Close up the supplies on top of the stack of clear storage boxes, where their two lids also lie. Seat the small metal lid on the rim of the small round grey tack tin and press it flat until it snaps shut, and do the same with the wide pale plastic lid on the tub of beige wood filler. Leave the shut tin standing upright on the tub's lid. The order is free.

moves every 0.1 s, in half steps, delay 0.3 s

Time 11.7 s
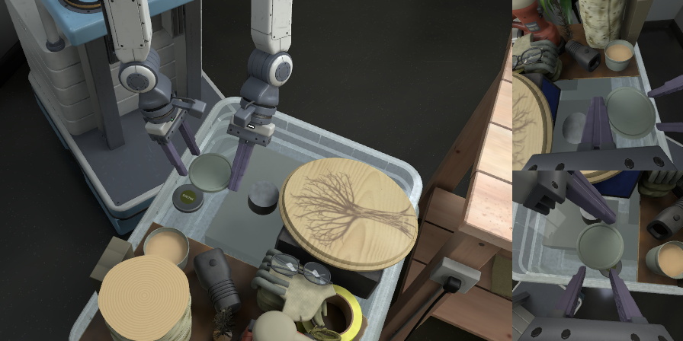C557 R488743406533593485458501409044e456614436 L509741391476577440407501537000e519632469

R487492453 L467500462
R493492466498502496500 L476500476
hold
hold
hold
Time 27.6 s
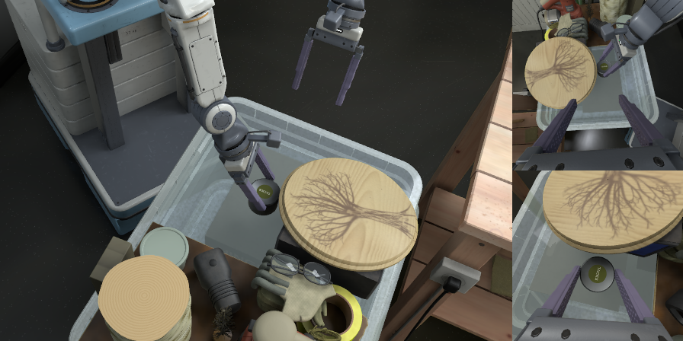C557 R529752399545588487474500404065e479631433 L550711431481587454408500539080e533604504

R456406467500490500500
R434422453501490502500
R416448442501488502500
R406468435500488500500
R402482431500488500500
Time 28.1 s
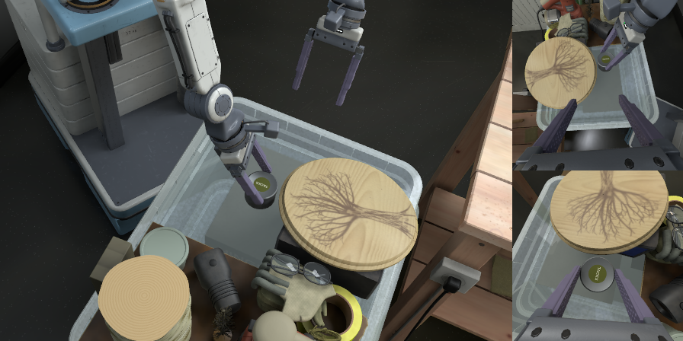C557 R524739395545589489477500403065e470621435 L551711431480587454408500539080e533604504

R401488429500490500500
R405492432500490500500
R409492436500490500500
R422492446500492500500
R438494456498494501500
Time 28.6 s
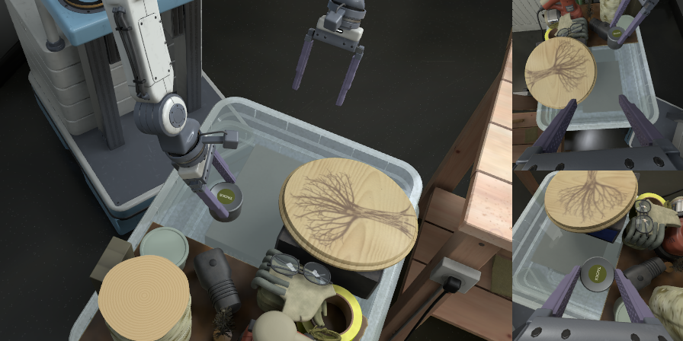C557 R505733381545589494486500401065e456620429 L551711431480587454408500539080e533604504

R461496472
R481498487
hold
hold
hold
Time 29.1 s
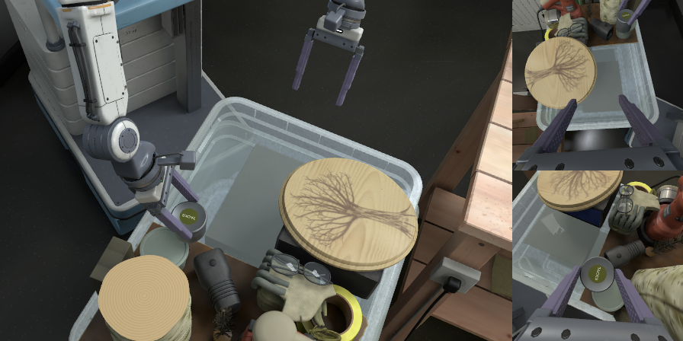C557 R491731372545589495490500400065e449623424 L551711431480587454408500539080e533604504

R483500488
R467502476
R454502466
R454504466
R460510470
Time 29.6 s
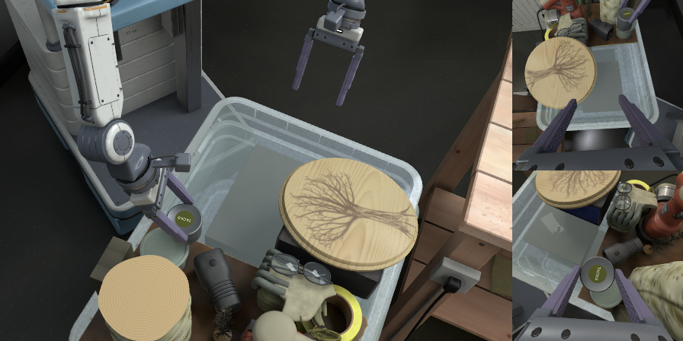C557 R488732370545589495490499400065e448623424 L551711431480587454408500539080e533604504

R468516477
R480522485
R490520493
R497518499
R498512501
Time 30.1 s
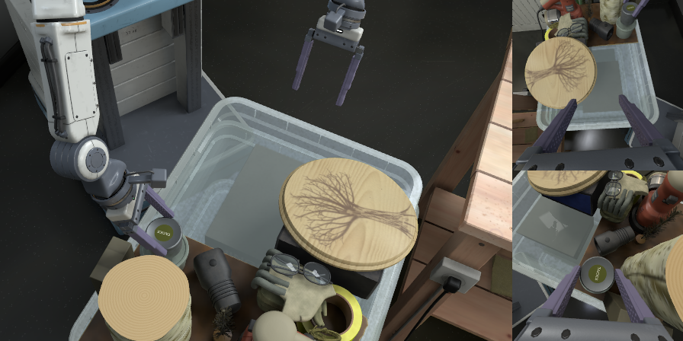C557 R481734364545589495490500400065e444627420 L551711431481587454408500539080e533604504

hold
hold
hold
R500502500501500502515
hold
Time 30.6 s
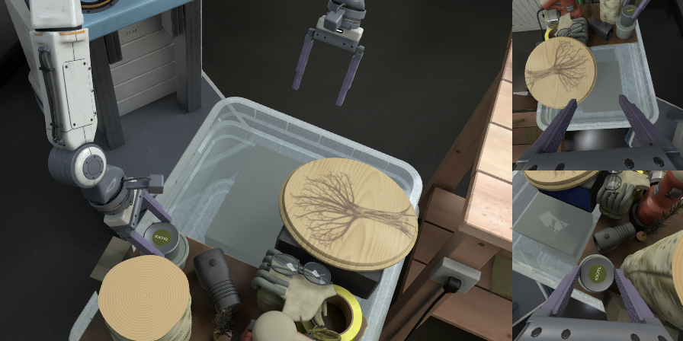C557 R480737364546589495490500400065e444629419 L551711431481587454408500539080e533604504

hold
hold
hold
hold
R498488501
R494468505
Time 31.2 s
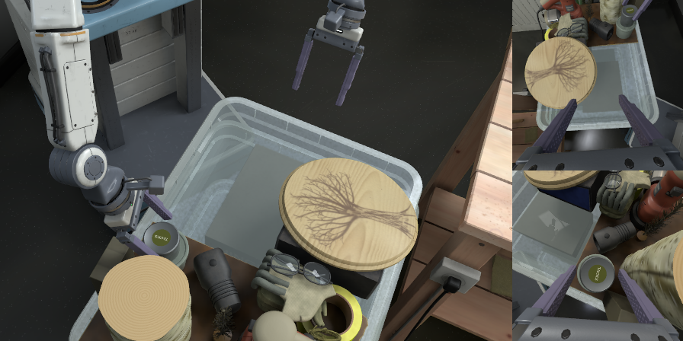C557 R480737364545589496490500400080e444629419 L551711431480587454408500539080e533604504

R483444515
R467424528
R449420543
R435428556
R433442560
R441456554
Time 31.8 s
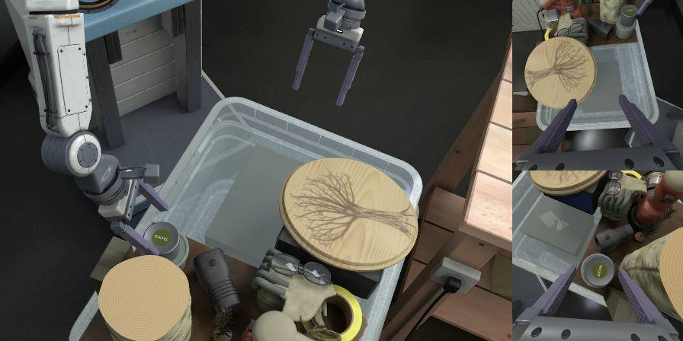C557 R477727366545589495490500400080e441620425 L551711431480587454408500539080e533604504

R458470537
R477484522
hold
hold
hold
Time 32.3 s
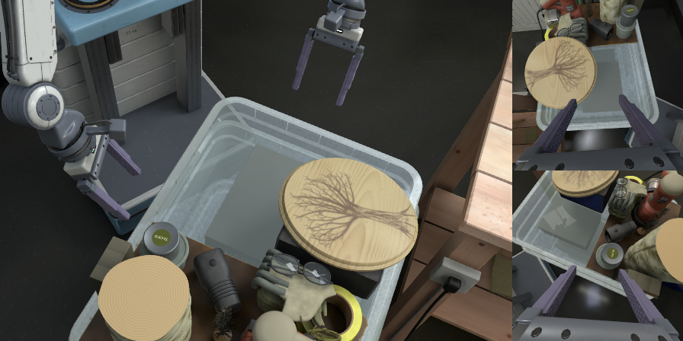C557 R465717377545589495490499400080e435611435 L551711431480587454408500539080e533604504

hold
hold
hold
hold
hold
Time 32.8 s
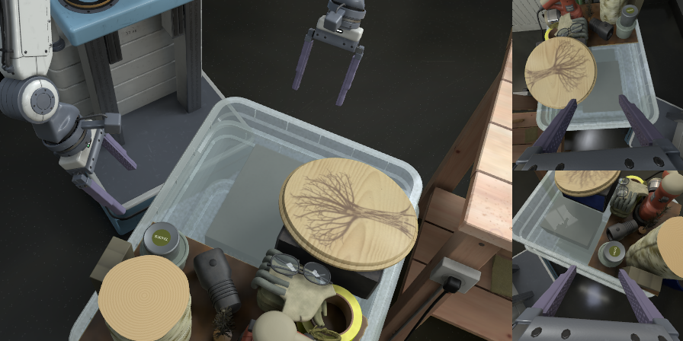C557 R464716377545589496490500400080e435611435 L551711431481587454408500539080e533604504

hold
hold
hold
hold
hold
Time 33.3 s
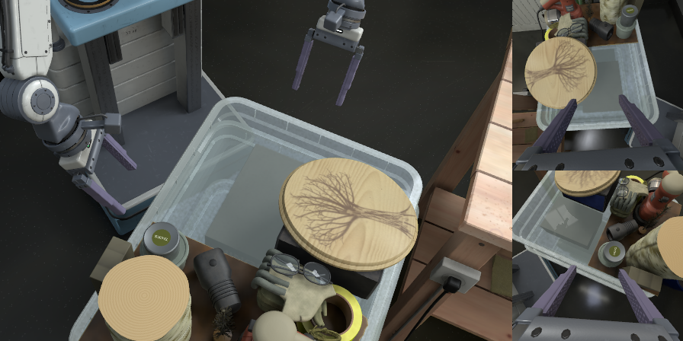C557 R464716377545589496490500400080e435611435 L551711431481587454408500539080e533604504

done
